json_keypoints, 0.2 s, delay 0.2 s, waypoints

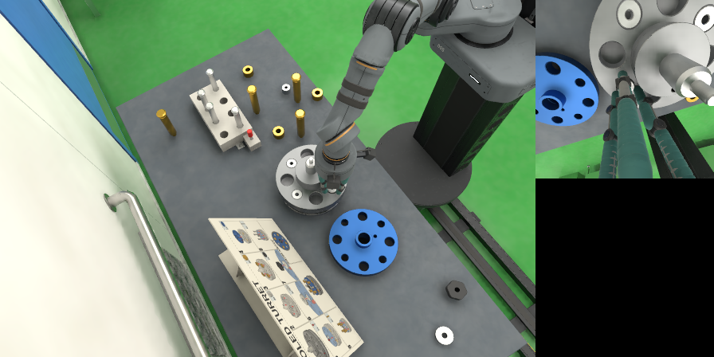R 592 107 89, 0 0 -100, 39 -92 0, 29. Base. Camera 877 463 1122, -12 -42 -90, -86 49 -11
{"arm": {"points": [591.9, 107.4, 208.5, 582.6, 129.6, 88.4, 601.7, 84.5, 88.6]}, "base": [0.0, 0.0, 0.000]}

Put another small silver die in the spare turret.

{"arm": {"points": [592.2, 107.4, 209.3, 581.4, 133.0, 89.3, 602.6, 81.0, 89.4]}}
